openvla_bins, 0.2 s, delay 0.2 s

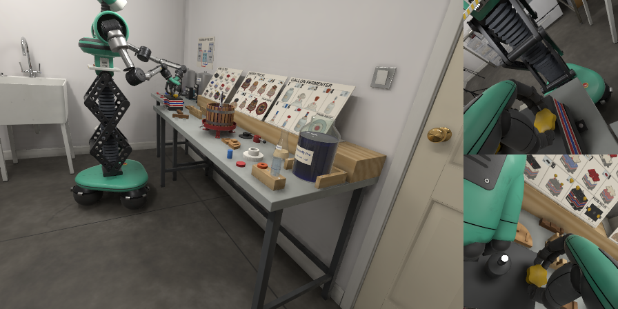R -448 -480 1934, -10 93 36, 96 -2 29, 30, tips 15 24 124, 24 69 125, 6 69 125, -10 43 55, -22 41 51. L -515 -525 2041, -10 94 33, 80 -12 59, 30, tips 16 -23 124, 24 -69 125, 7 -68 125, -10 -43 56, -22 -42 51. Base. Camera 1184, 10 -93 -35

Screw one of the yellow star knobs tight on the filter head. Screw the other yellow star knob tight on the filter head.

128 128 128 128 128 128 82 127 117 130 128 133 129 129 134 130 128 128 128 128 128 128 128 129 128 128 128 128 82 128 140 131 130 122 129 128 123 129 128 128 128 128 128 128 128 128 128
